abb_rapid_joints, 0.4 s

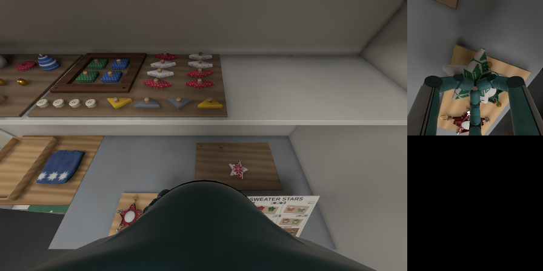R joints -75 -17 119 -41 -96 -102, 204 174 82, 1 -1 -100, -98 17 -2, 7, tips 0 -12 135, 10 6 135, -10 6 136. Torso joints 794. Base. Camera 102 0 877, 56 0 -83, 1 -100 0
MoveAbsJ [-74.8,-17.3,119.2,-41.0,-95.8,-101.9], vmax, fine, tool0;
g_MoveTo 7.1;
Set_thumb [0.0,-12.0,134.9];
Set_index [10.1,5.8,135.4];
Set_middle [-10.3,5.9,135.6];
Set_torso [793.7];
Set_base [0.0,0.0,0.0];

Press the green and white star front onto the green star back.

MoveAbsJ [-89.0,-14.1,114.8,-40.3,-97.5,-98.1], vmax, fine, tool0;
g_MoveTo 0.0;
Set_thumb [0.0,-4.8,130.0];
Set_index [-0.5,-1.0,126.8];
Set_middle [1.2,-0.8,127.0];
Set_base [-0.1,0.0,0.0];
